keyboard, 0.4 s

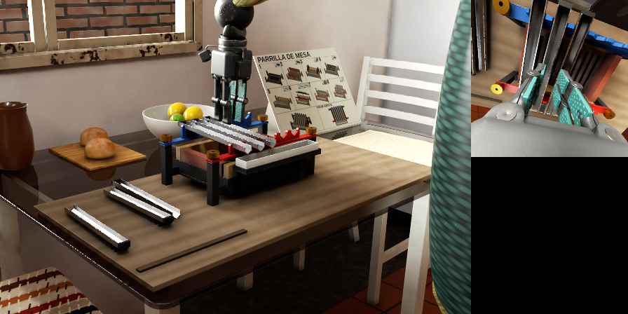R -10 305 1311, -3 100 3, 74 0 67, 26. Base. Camera 515, 0 30 95, 100 -2 0

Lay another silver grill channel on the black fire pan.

> a57 f4 s64 k1 e1 l1
